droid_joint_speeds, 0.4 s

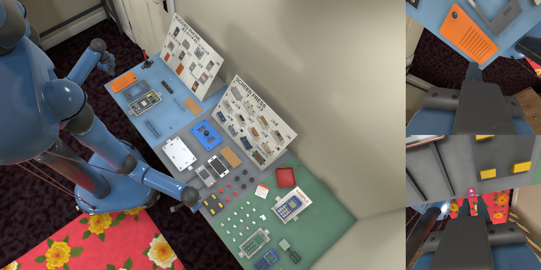R joints 64 10 88 1 -97 -64, 286 -592 18, -1 0 -100, 0 -100 0, 20. L joints 13 -12 126 0 -112 -72, 365 273 93, 0 0 -100, -86 -51 0, 0. Torso joints 748. Base. Camera 185 -805 1407, 25 32 -92, 79 -61 0

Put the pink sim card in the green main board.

[0.01, -0.01, -0.03, 0.02, 0.06, -0.01, 0.79, 0.00, 0.00, 0.00, 0.00, 0.00, 0.00, 1.00, 0.000, 0.000, 0.000, 0.000]
